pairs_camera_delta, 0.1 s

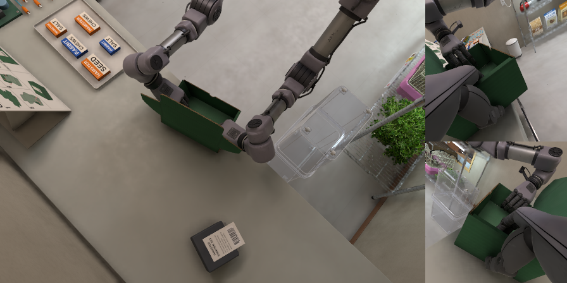R -131 -145 1167, 2 30 95, 88 45 -16, 33, tips 15 24 124, 23 71 125, 5 72 125, -14 78 121, -33 70 109. L 58 -33 1175, -13 13 98, 75 66 1, 3, tips 17 -39 122, 21 -58 125, 5 -56 124, -11 -53 121, -30 -59 109. Base. Camera 1961, 13 -30 -95

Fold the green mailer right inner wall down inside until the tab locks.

R: position x=-2 y=-2 z=+6 rotation rx=+0.4 ry=-0.3 rz=+0.1 grip=-15 thumb thumb_x=+0 thumb_y=+11 thumb_z=-2 index index_x=+0 index_y=-7 index_z=-1 middle middle_x=+0 middle_y=-5 middle_z=-1 ring ring_x=+0 ring_y=-2 ring_z=+0 little little_x=+1 little_y=-3 little_z=+0 | L: position x=+2 y=-1 z=+11 rotation rx=+0.2 ry=+0.4 rz=-0.1 grip=-3 thumb thumb_x=+2 thumb_y=-28 thumb_z=-14 index index_x=-1 index_y=+18 index_z=-8 middle middle_x=+0 middle_y=+8 middle_z=-4 ring ring_x=+0 ring_y=+3 ring_z=-1 little little_x=-1 little_y=+0 little_z=+0 | base forward=+0 left=+0 turn_left=+0.0
